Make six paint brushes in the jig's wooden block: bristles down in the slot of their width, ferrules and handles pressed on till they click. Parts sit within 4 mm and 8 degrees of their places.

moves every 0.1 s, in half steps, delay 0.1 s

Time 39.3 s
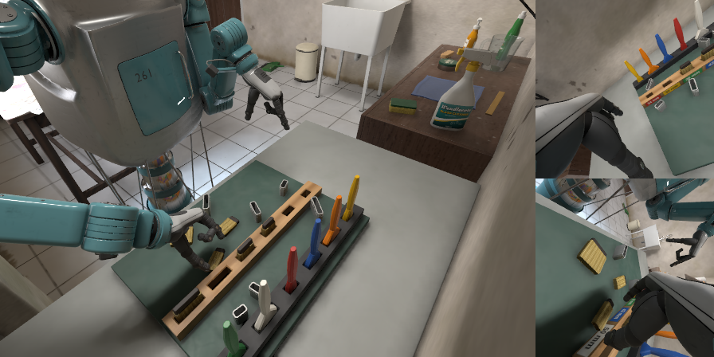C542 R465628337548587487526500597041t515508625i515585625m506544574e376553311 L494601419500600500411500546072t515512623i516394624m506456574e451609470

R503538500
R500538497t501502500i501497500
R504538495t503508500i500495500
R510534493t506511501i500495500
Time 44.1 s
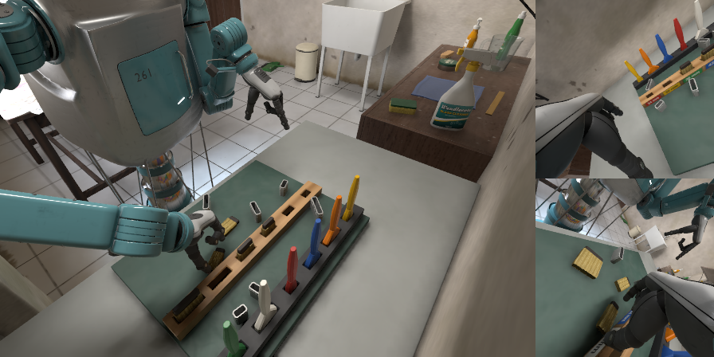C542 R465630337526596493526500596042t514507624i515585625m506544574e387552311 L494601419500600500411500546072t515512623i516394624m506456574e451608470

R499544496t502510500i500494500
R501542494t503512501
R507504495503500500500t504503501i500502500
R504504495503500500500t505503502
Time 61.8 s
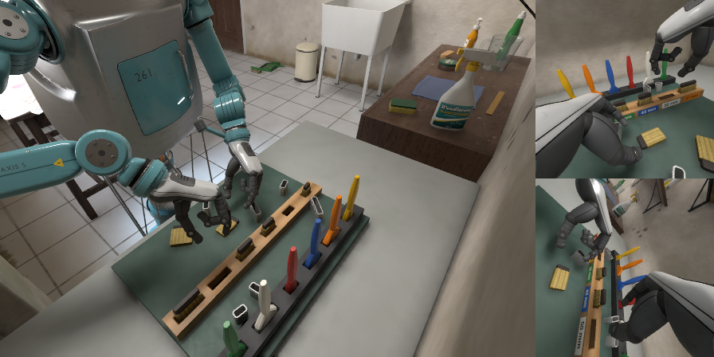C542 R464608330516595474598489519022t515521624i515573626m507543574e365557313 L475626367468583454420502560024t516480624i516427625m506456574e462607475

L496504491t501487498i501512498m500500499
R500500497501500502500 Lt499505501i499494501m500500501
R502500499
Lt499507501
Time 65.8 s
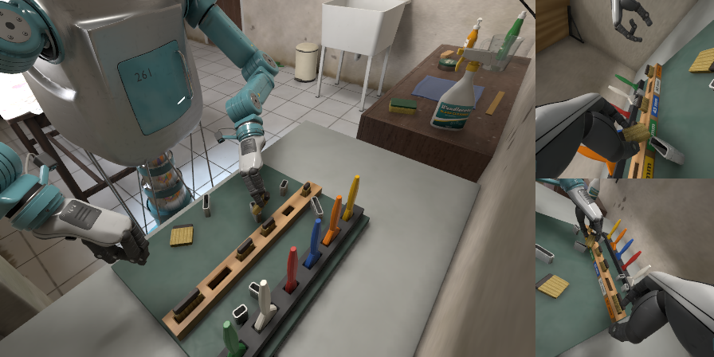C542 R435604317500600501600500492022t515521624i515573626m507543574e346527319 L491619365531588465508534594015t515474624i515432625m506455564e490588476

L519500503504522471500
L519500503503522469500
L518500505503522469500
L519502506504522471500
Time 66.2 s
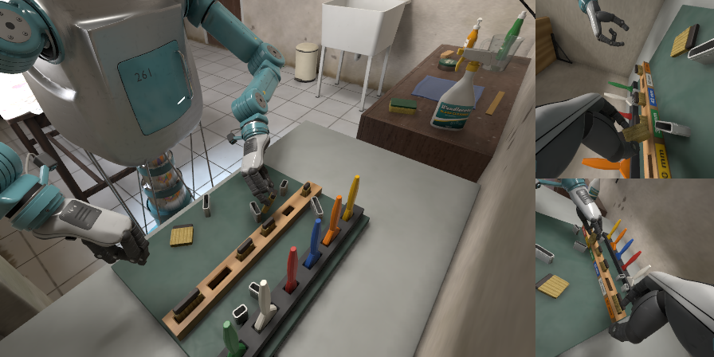C542 R435604317500600501600500492022t515521624i515573626m507543574e346527319 L496619366545580461530527591015t515474624i515432625m506455564e495582477

L519502506504522471500
L521500505504522471500
L521502505504522471500
L519502506504522471500e521466502
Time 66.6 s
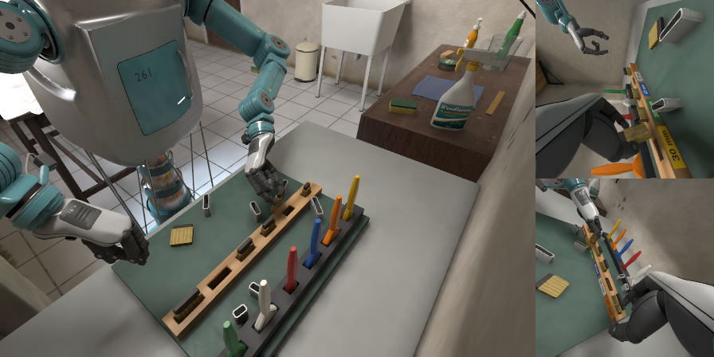C542 R435604317500600501600500492022t515521624i515573626m507543574e346527319 L500619367555570455550516585015t516474624i515432625m506455564e499576478

L519502506504522471500e518468502
L518504505503520473500e516474501
L515508504502516479500e510482500
L511516502501512484500e503494500
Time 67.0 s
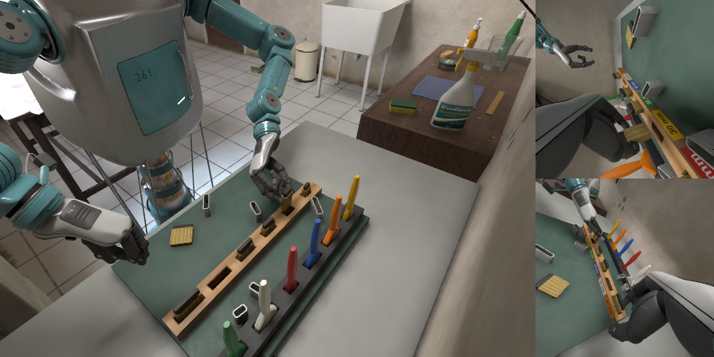C542 R435604317500600501600500492022t515521624i515573626m507543574e346527319 L504619367561560448563503577015t516474624i515432625m506455564e502571479

L506524501500506490500e496506498
L501518502e496508498
Le498504501
hold
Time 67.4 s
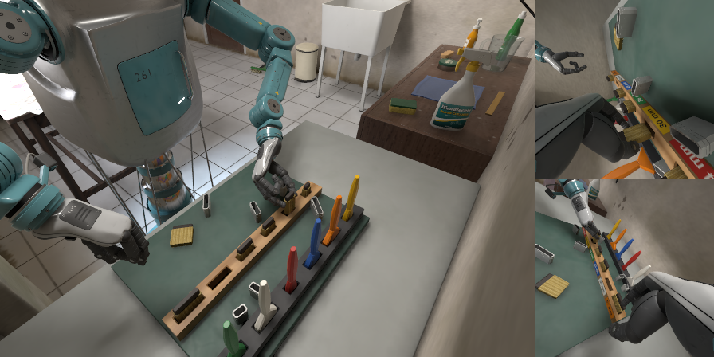C542 R435604317500600501600500492022t515521624i515573626m507543574e346527319 L505622368562557446566500575015t516474624i515432625m506455564e502572479

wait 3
R498502501 L500500500500502500500
hold
R498500501
hold
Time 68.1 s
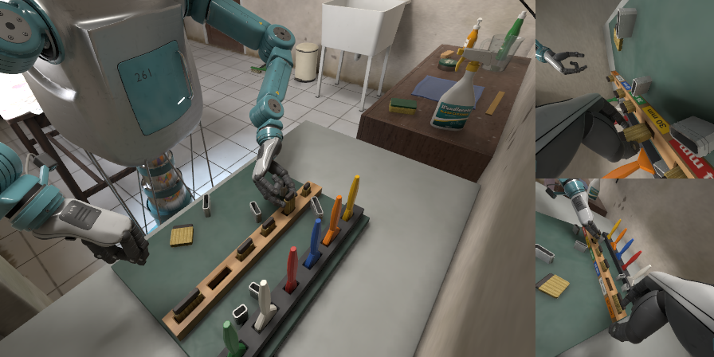C542 R435605317500600501600500492022t515521624i515573626m507543574e345526319 L505622368562557446566500575015t516474624i515432625m506455564e502572479

hold
R500500500 L498498501501504502500
L497498502501506502500
L500504503501504502500
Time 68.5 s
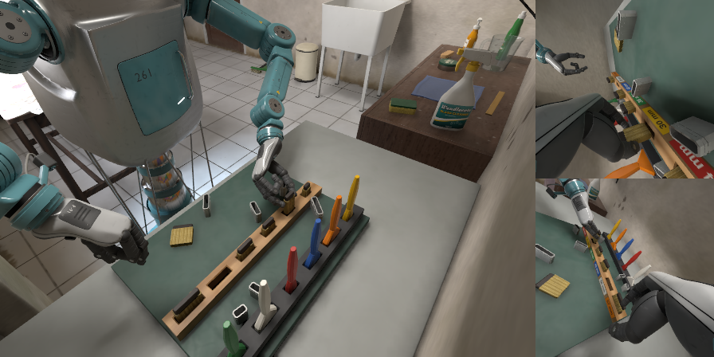C542 R435604317500600501600500492022t515521624i515573626m507543574e345526319 L505622368560558445568500573015t516474624i515432625m506455564e503570479

L500514503
L500520500
L500524500
L500522500
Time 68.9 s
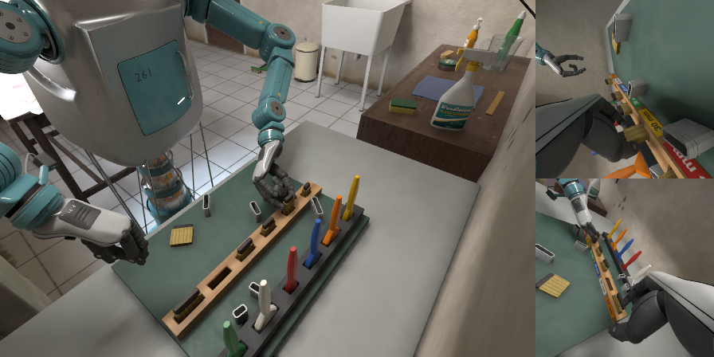C542 R435605317500600501600500492022t515521624i515573626m507543574e345526319 L505626368559559445568500573015t516474624i515432625m506455564e502572478

L500516500
L500512500
L500508500
hold
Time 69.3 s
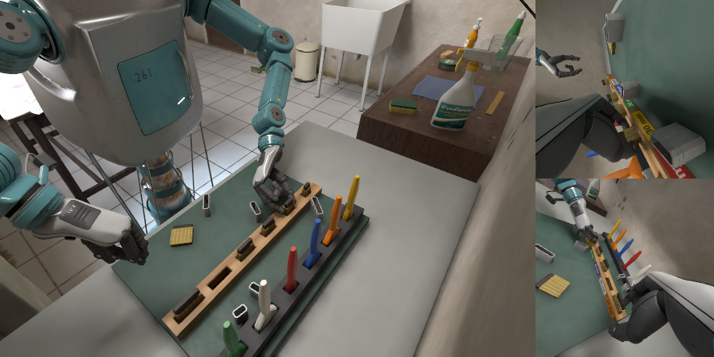C542 R435604317500600501600500492022t515521624i515573626m507543574e345526319 L505629368559559445568500573015t516474624i515432625m506455564e501574478

hold
hold
L500502500t500497499i500503499
L500504500t499500500i500501500
Lt500501500i500499500
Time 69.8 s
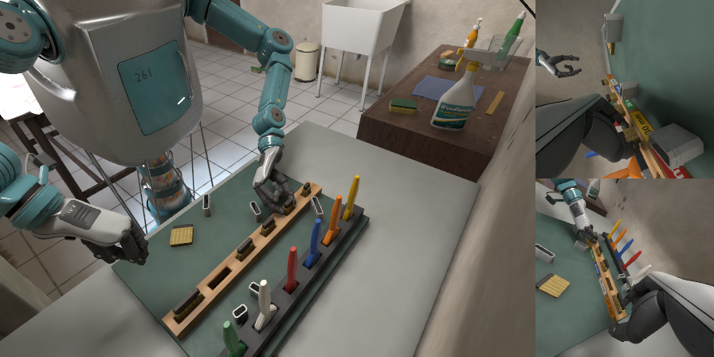C542 R435605317500600501600500492022t515521624i515573626m507543574e345526319 L505629368559559445568500573016t515474624i515432625m506455564e501574478

Lt500502500i500498500
Lt500502500i500498500
Lt500503500i500497500
Lt500505500i500495500m500501504
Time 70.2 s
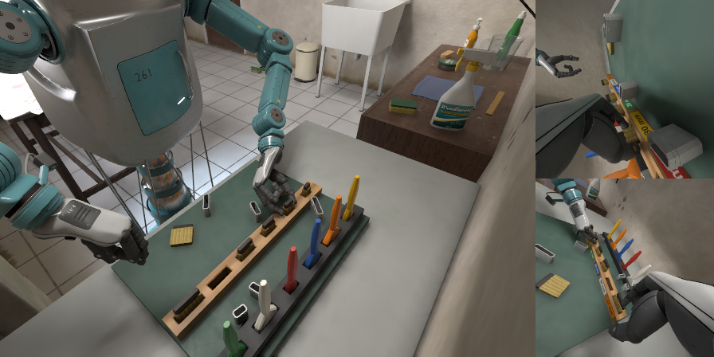C542 R435605317500600501600500492022t515521624i515573626m507543574e345526319 L505629368559559445568500573020t515477624i515429625m506455564e501574478

Lt500505500m500501507
Lm500501507
L502498499m500500506
R506502501495496503500 L502490499
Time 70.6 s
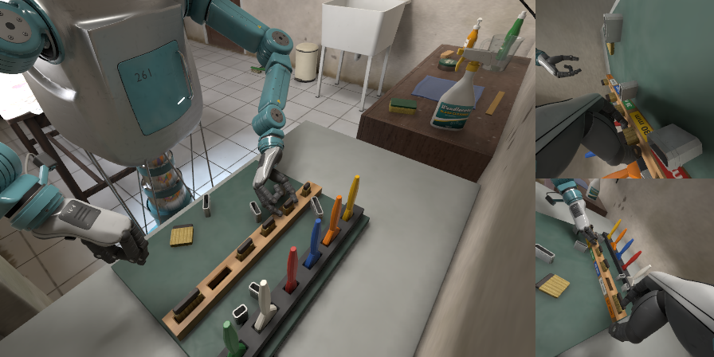C542 R435605317500600501600500492022t515521624i515573626m507543574e345526319 L505629368559559445568500573026t515481624i515425625m506457572e501574478

R508504501490490507500t500497500i500502500 L502478499
R514506502485484510500t500492500i500508500 L503468500m500500501
R519506503479478512500t500488500i500512500 L501460502501500502500
R521508505478476513500 L501456509503492508500
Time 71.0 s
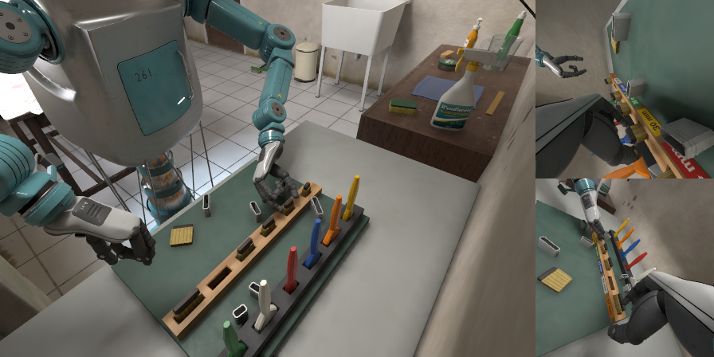C542 R438606317494599489600507503032t515514624i515580626m507543574e349532316 L505623368559559445568500573026t515482624i515425625m506456574e503569479

R522508507476474514500 L501456516504484517500
R520508508477472516500 L502466523506478523500
R520508508478472518500 L503476529506476525500
R520510508478472518500 L502482530507474527500
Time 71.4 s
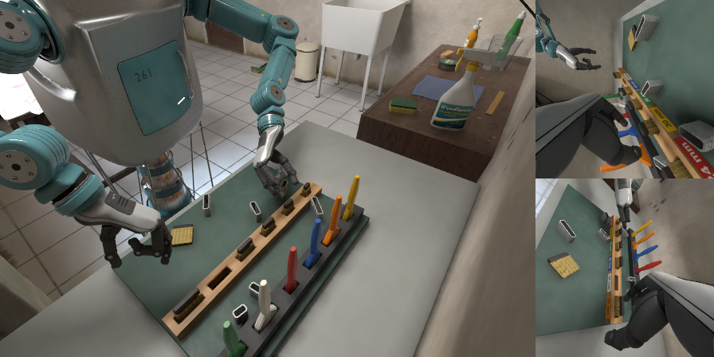C542 R442607318486595471596520520040t515509624i515585626m507543574e356544314 L505616373557569456556506582026t515482624i515425625m506456574e505565482

R518510509478472518500 L502484530507472527500
R517510510478470518500 L502484530507472527500
R515510511481470518500 L503486532507472527500
R514508510482470520500 L505484531508474526500
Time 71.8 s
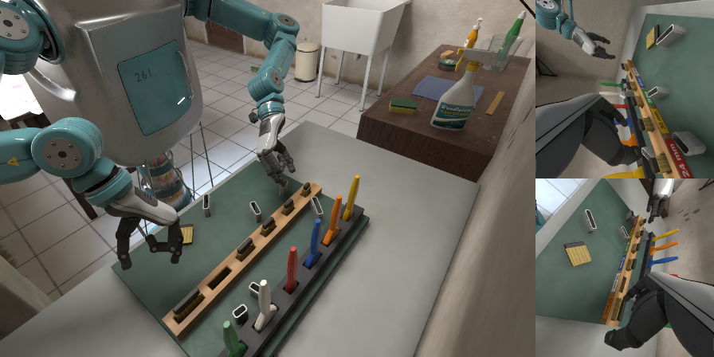C542 R445609319483587453586536536040t515509624i515585626m507543574e365555313 L505613381549582470536512592026t515482624i515425625m506456574e506565487

R514510510482470520500 L505484531508474526500
R514510512484470519500e546520500 L503484529507474527500
R512510514484470519500e542518500 L505486531508472529500
R511510512485470520500 L505484531508472529500
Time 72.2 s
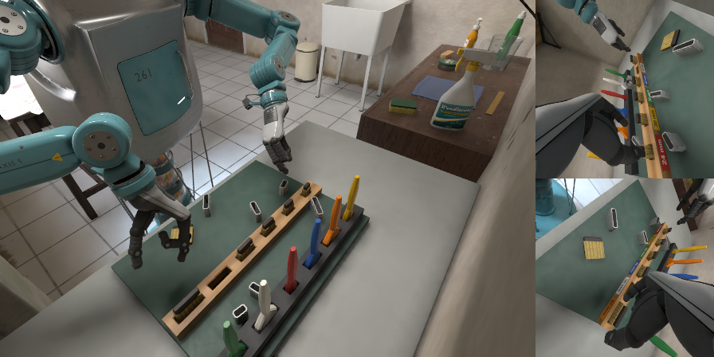C542 R448611321483577439570553548040t515509624i515585626m507543574e374560313 L506610388535592483515512598026t515482624i515425625m506456574e507563490

R509510513486470522500 L505486531507472527500
R509508513488470521500 L505486531507474527500
R506510515488470521500 L505486531507474527500
R505510514488470521500 L506484533508474526500
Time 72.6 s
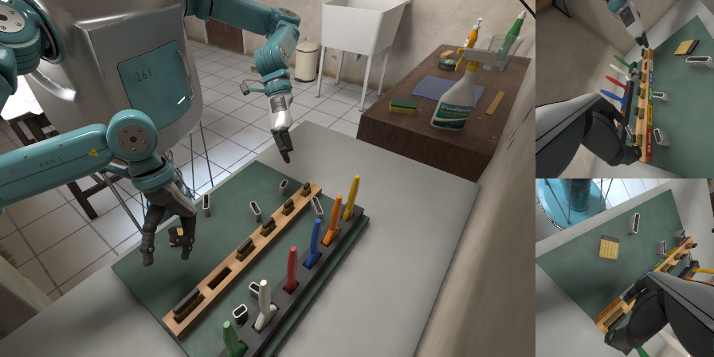C542 R450612324487569428549567555040t515509624i515585626m507543574e383564314 L506607395518598494493508599026t515482624i515425625m506456574e507562494

R505510514489468522500 L505486531508474526500
R506508515490468521500 L504488527507476524500
R504510517492470523500 L503490522504482519500
R503510518492470523500 L502496513502490510500
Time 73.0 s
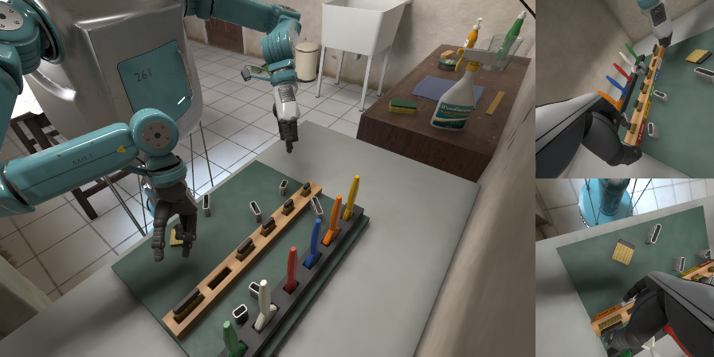C542 R451614326494561421524578558040t515509624i515585626m507543574e390567316 L506605401502600500476501597026t515482624i515425625m506456574e508560497

R503510518494470523500
R501508516494470523500
R500508517494470523500
R498508518496468525500
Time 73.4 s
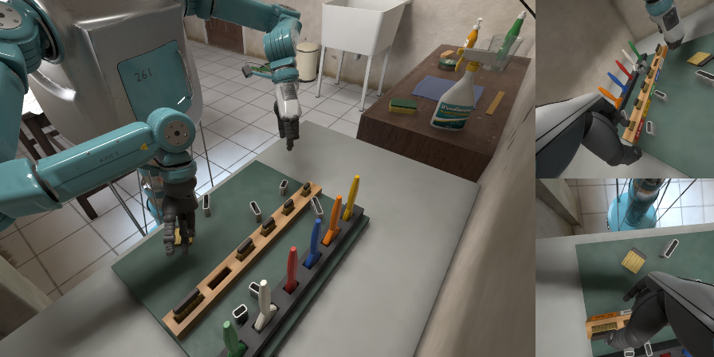C542 R452616330502557418496582557040t515509624i515585626m507543574e397569318 L506605402500600500474500597026t515482624i515425625m506456574e508560497

R499508520498470526500e533486502
R499508520498470526500e538470498
R498506518498470526500e538468498
R497508519500470524500e537470501 L500500500
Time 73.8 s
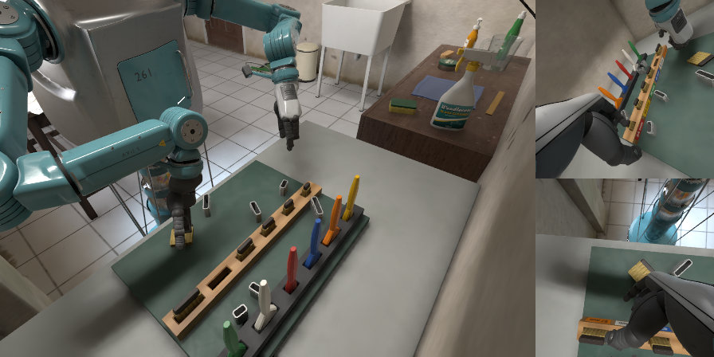C542 R452617334511556418468580551040t515509624i515585626m507543574e404564318 L506605402500600500474500597026t515482624i515425625m506456574e508560497

R495508521503470525500e538468503
R496506522503470525500e539468504
R493506522502472528500e542468507
R493506522504472527500e541468510
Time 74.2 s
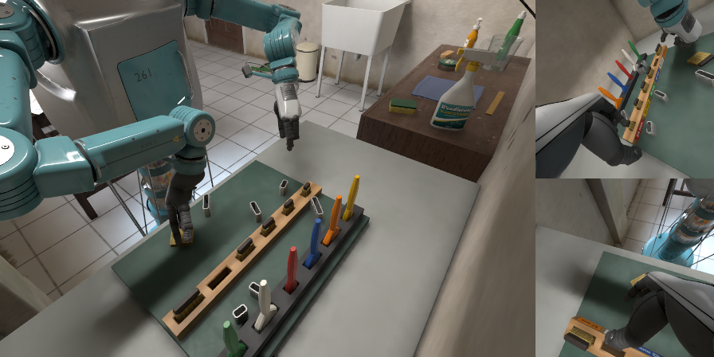C542 R451619339517560422443571542040t515509624i515585626m507543574e413558319 L506605402500600500474500597026t515482624i515425625m506456574e508560497

R493506522504472527500e541468513
R493506525507472527500e536476514
R493506525507472527500e539478517
R490506524507474527500e534486518
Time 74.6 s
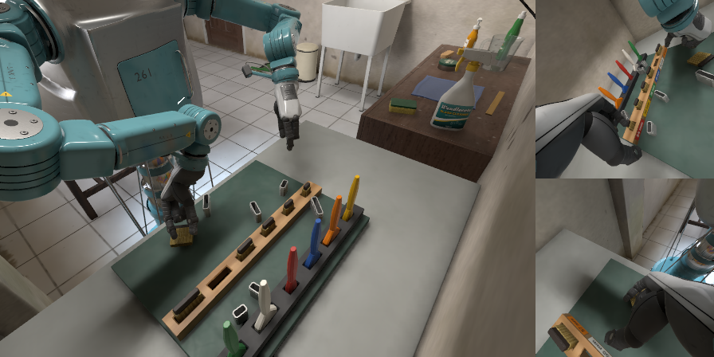C542 R449621344521566428423556530040t515509624i515585626m507543574e421552322 L506605402500600500474500597026t515482624i515425625m506456574e508560497

R491506526507474527500e533486519
R491506526509474528500e532486522
R491506526509474528500e529492521
R489506527509474528500
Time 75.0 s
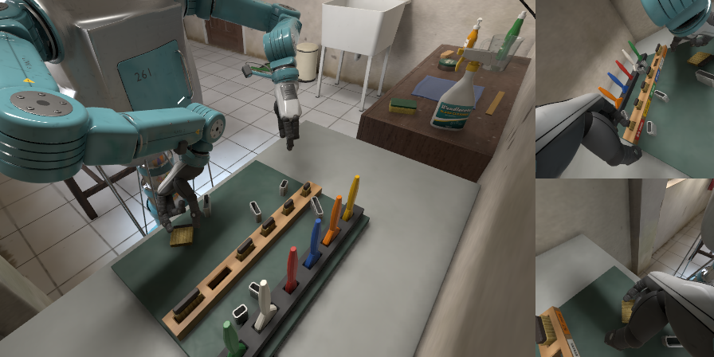C542 R447622350520574436409538516040t515509624i515585626m507543574e428549326 L506605402500600500474500597026t515482624i515425625m506456574e508560497

R488506528512474528500e526498521 L500500500
R488506528512474528500e530488523
R488506528512476528500
R488504528512478528500
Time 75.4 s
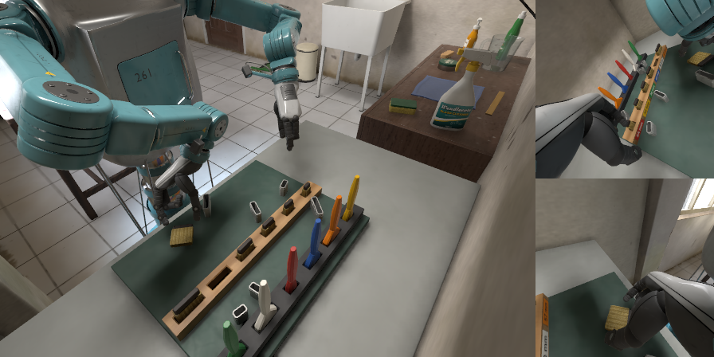C542 R444624356515583446401517500040t515509624i515585626m507543574e433549331 L506605402500600500474500597026t515482624i515425625m506456574e508560497

R486506529514478527500
R490504524512482524500
R493504517510486518500
R495502511
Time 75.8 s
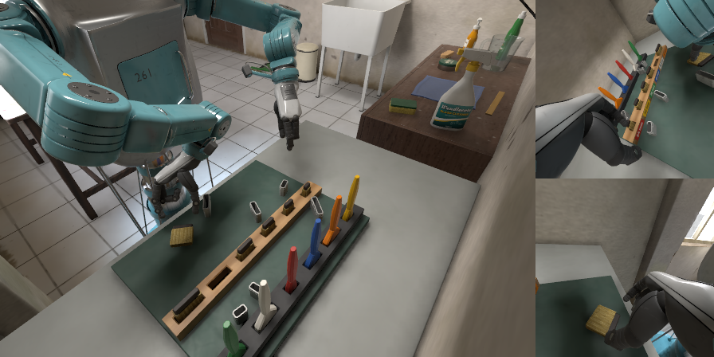C542 R442625362506589455401500487040t515509624i515585626m507543574e436551335 L506605402500600500474500597026t515482624i515425625m506456574e508560497

R498500504502498503500
R500500500
hold
hold
hold
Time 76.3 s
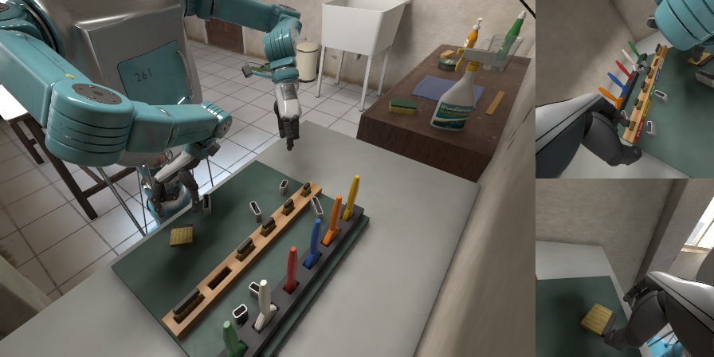C542 R441625362505590456401499486040t515509624i515585626m507543574e436552335 L506605402500600500474500597026t515482624i515425625m506456574e508560497

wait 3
R502512489
R503526481499500498500
R504536478
R505538479
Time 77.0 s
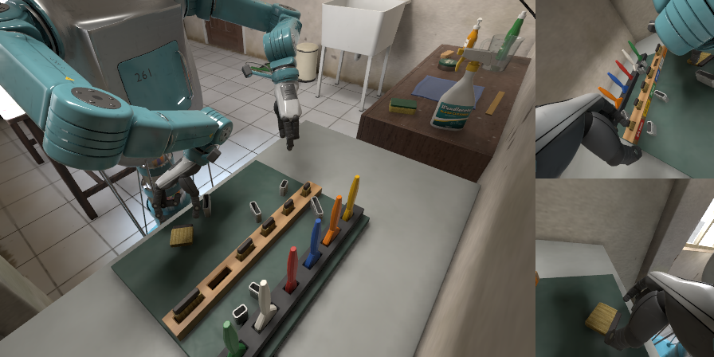C542 R442630359506589456401500486040t515509624i515585626m507543574e435554334 L506605402500600500474500597026t515482624i515425625m506456574e508560497

R504534485498500501500
R503528491t500504500i500498500
R500518497t500510500i500492500
R499510498t500511500i500489500
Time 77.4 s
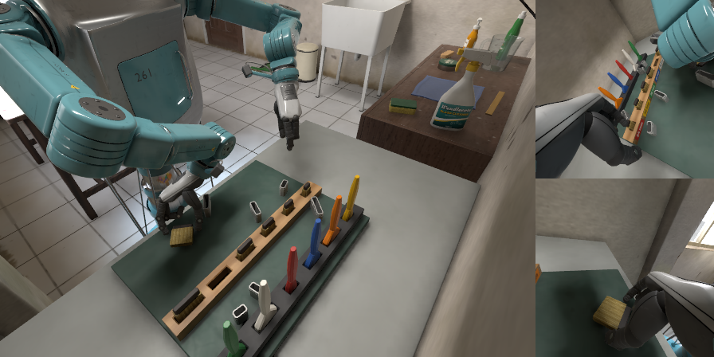C542 R443636357505589455401499486036t515512624i515582626m507543574e435557335 L506605402500600500474500597026t515482624i515425625m506456574e508560497

Rt500505500i500494500
R497504500
Rt500505499i501495499
Rt500511499i501489498m500500497
R499502498t500517498i501484497
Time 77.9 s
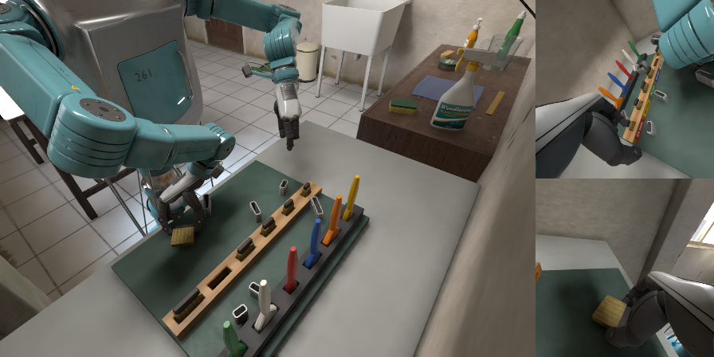C542 R443636357506589455401500486031t516513624i515575625m507543573e435557335 L506605402500600500474500597026t515482624i515425625m506456574e508560497

R499488498500502500500i501486498m500500497
R498474497502502499500t500519497i502486497m500500497
R503470493505508494500i502485497m500500497
R506474491508514487500t501517498i502484497m500500497e481470472
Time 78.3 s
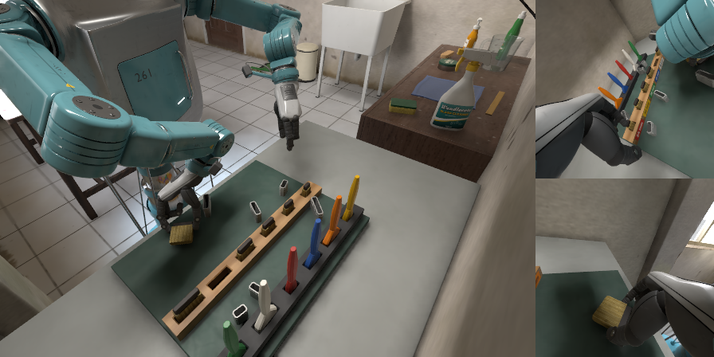C542 R443632356507590456401502488029t515515624i515575625m507543569e433554332 L506605402500600500474500597026t515482624i515425625m506456574e508560497

R510480486509520482500m500500497
R510488483511524478500
R510492483513526476500m500500497
R510492483513526476500
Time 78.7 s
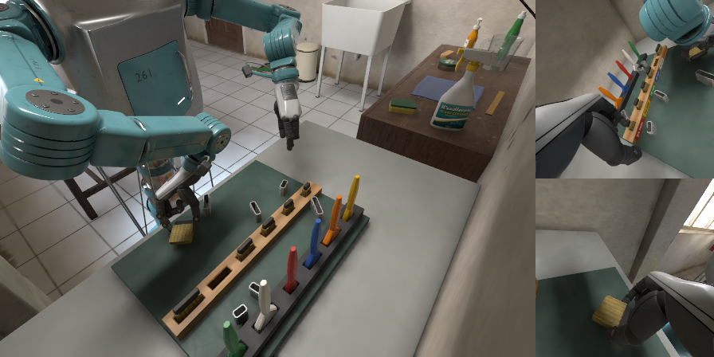C542 R445629353514591462402518506030t515515624i515575625m507543566e426549325 L506605402500600500474500597026t515482624i515425625m506456574e508560497

R512492482514526475500
R512494482514526475500m500501498
R510494483513526476500
R510492483513526476500
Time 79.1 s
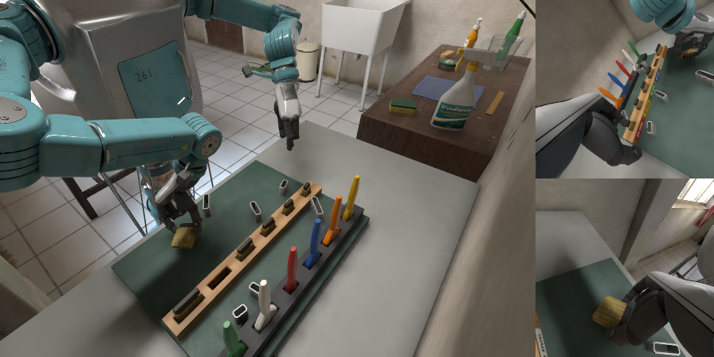C542 R448627350524592468410533527030t515515624i515575625m507544563e415547318 L506605402500600500474500597026t515482624i515425625m506456574e508560497

R510492483513524474500
R510494483513524474500
R510494483513526476500
R510494483513526476500
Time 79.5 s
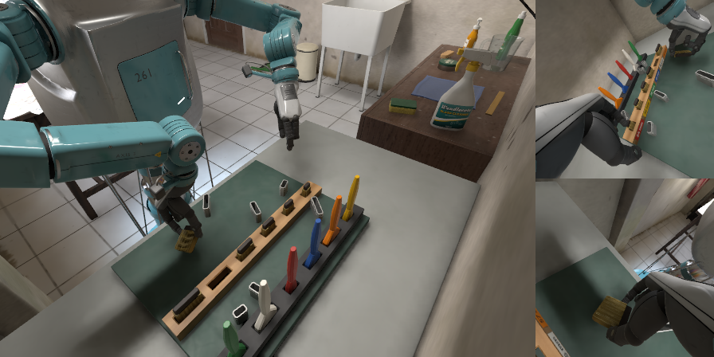C542 R451626346535589471424545547030t515515624i515575625m507544563e403546313 L506605402500600500474500597026t515482624i515425625m506456574e508560497

R510494483513526476500
R510494483513526476500
R511494485514524475500
R509494484514524475500
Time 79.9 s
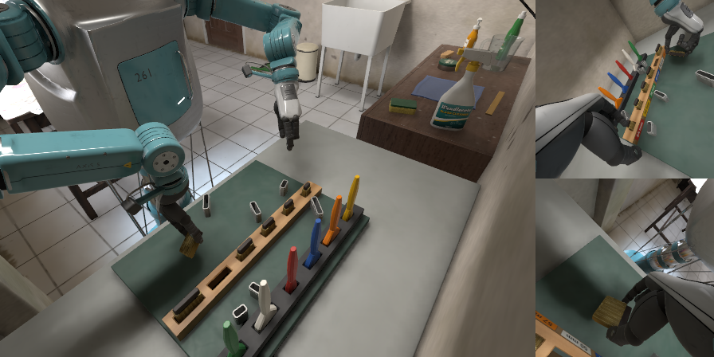C542 R454624343545585472443551565030t515515624i515575625m507544563e391546310 L506605402500600500474500597026t515482624i515425625m506456574e508560497

R510494483512526475500
R511494485512526475500
R511494485514524475500
R511494485514524475500
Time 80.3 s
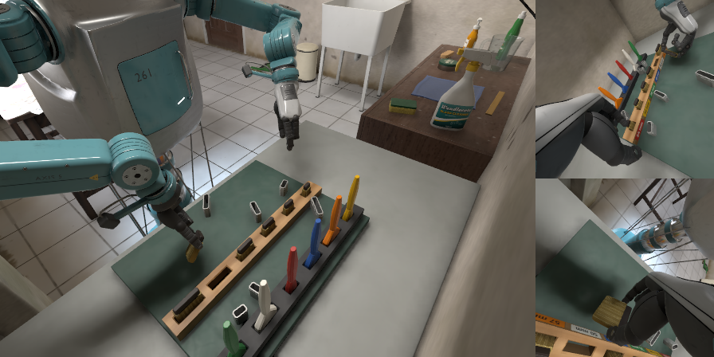C542 R456623339554579471466552578030t515515624i515575625m507544563e381546309 L506605402500600500474500597026t515482624i515425625m506456574e508560497

R509496484513526476500t502517497m500501500
R510494486512526475500
R510494486513526474500
R511494485514526475500
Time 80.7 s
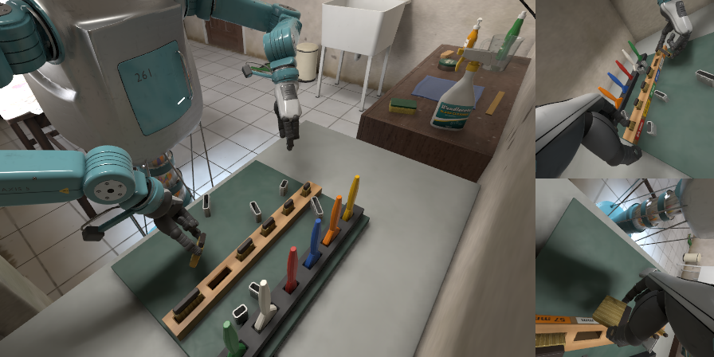C542 R459621336562571467492548587030t516515624i515575625m507545563e372547310 L506605402500600500474500597026t515482624i515425625m506456574e508560497

R511496485513524476500
R511496485513524476500
R512494486514526475500
R511494485512526475500
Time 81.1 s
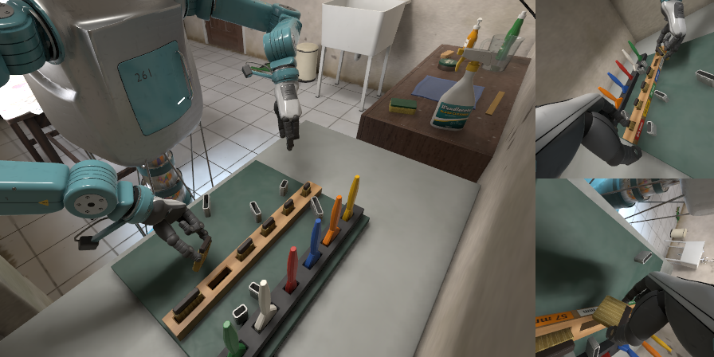C542 R462620332567563462516538591030t516515624i515575625m507545563e366547311 L506605402500600500474500597026t515482624i515425625m506456574e508560497

R511496485512526475500
R512496486513526476500
R511496488513524476500
R511496488513524476500
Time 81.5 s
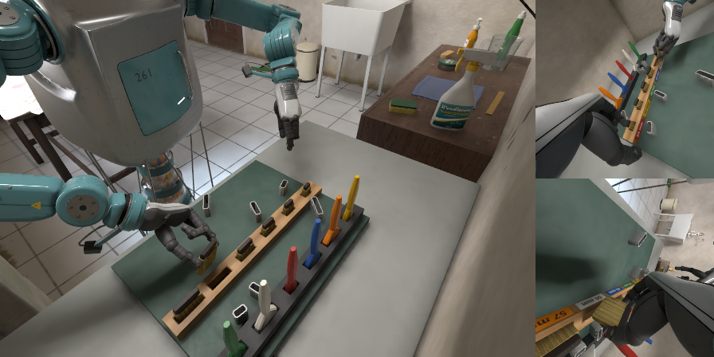C542 R464619329570555454539525589030t516515624i515575625m507545563e363550312 L506605402500600500474500597026t515482624i515425625m506456574e508560497

R511496488511522478500
R514498488511522478500
R512498486512522479500
R511500488511522480500
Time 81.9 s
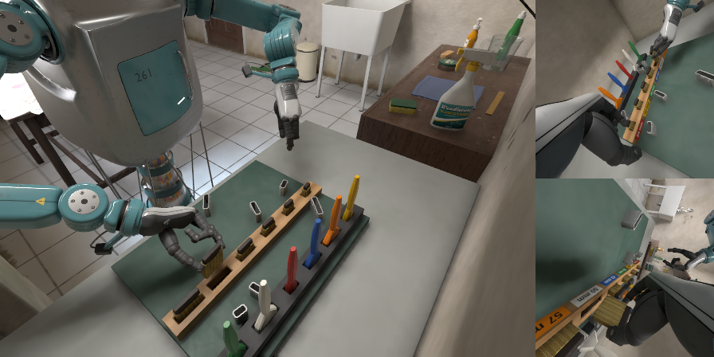C542 R467618327570549448555509583030t516515624i515575625m507545563e358559316 L506605402500600500474500597026t515482624i515425625m506456574e508560497

R508506490507518483500e486546522
R504520492505512489500e490544521
R502522496503506493500e495534518 Le502492499
Re497518509
